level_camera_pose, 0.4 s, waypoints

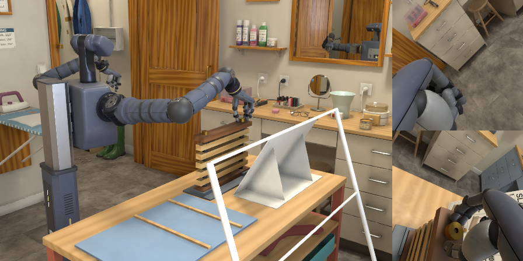R 198 429 1784, 0 100 -1, 81 0 58, 33, tips 15 23 124, 24 71 125, 7 71 125, -10 40 66, -21 39 59. L -460 413 2411, 3 100 2, -78 3 -62, 0, tips 21 -44 80, 17 -47 124, 6 -44 74, -10 -40 66, -22 -39 60. Base. Camera 687, 0 26 97, 100 0 0
R549607696500600499581500558033t500500500i500500500m500500500r500500500l500500500 L385603853503600502422503438000t500500500i500500500m500500500r500500500l500500500 B500500500

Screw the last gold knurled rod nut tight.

R550607696500600500514500599032t500502500i500499500m500498500 Li499499500m500501501
